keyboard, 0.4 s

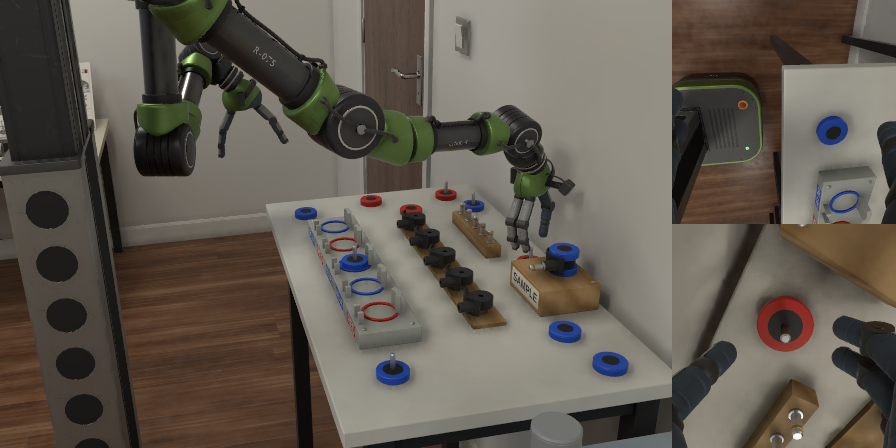R 362 606 1361, 4 100 -4, -69 0 -73, 66, tips 0 -42 146, 12 41 147, -12 41 147. L -211 516 1735, 14 99 1, 98 -14 12, 126, tips 0 75 145, 12 -74 147, -12 -74 147. Base. Camera 1510, -1 39 92, 100 3 0

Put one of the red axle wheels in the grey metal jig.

R> d1 f37 w1
